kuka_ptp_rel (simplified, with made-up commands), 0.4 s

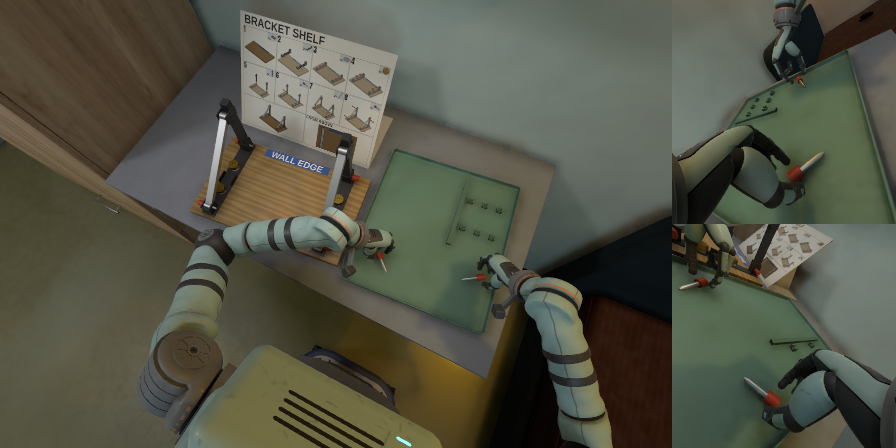R joints 44 48 -21 107 87 -87 36, 544 -181 28, -8 12 -99, 83 56 0, 16, tips 13 19 104, 13 59 105, 5 37 62. L joints 53 43 -39 117 79 -88 51, 485 61 27, -8 -9 -99, -73 68 0, 16, tips 12 -20 104, 13 -59 106, 6 -37 62. Torso joints 167. Base. Camera 235 5 833, 31 22 -92, 46 -89 -5

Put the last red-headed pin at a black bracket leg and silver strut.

R: PTP_REL {A1 -0.78, A2 -0.41, A3 -0.15, A4 -0.31, A5 -0.94, A6 0.89, A7 -0.88}
R: GRIP(15.5)
R: SET_thumb({thumb_x -0.1, thumb_y 1.7, thumb_z 0.0})
R: SET_index({index_x 0.0, index_y -1.0, index_z 0.0})
L: PTP_REL {A1 -0.93, A2 -0.38, A3 -0.29, A4 -0.53, A5 -1.24, A6 0.99, A7 -1.01}
L: GRIP(15.4)
L: SET_thumb({thumb_x -0.1, thumb_y -1.6, thumb_z 0.0})
L: SET_index({index_x -0.5, index_y 1.6, index_z 0.0})
